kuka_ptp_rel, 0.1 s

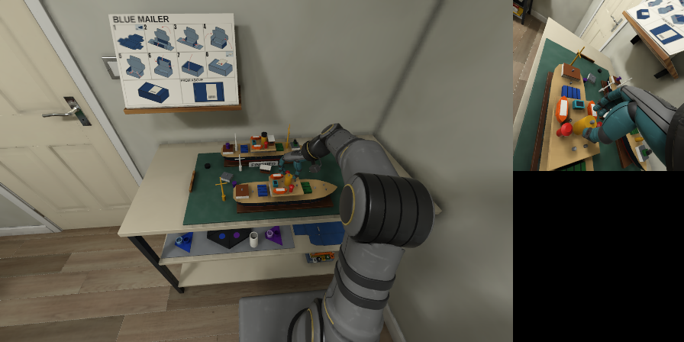R joints 14 16 -1 97 42 57 -84, 510 -4 157, 0 3 -100, 64 77 2, 34, tips 12 16 104, 18 63 106, 3 62 105. Torso joints 468. Base. Head -5 44. Camera 22 152 645, 72 -6 -69, -8 -100 0

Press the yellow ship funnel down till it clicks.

PTP_REL {A1 -0.87, A2 0.67, A3 0.20, A4 -1.11, A5 -0.87, A6 -0.51, A7 1.37}
GRIP(33.9)
